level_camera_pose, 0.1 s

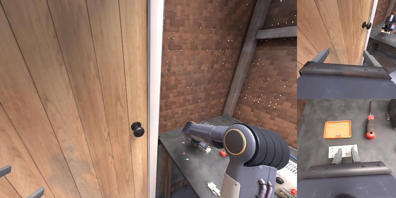R 344 544 537, 57 76 31, 47 0 -88, 29. L -315 298 173, 25 33 91, 93 20 -32, 110. Base. Camera 1379, 0 40 92, 100 0 0
R586636384557576531547500412029 L421574293525533591593520468110 B500500500

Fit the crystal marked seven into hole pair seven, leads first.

R586636384557576531547500412038
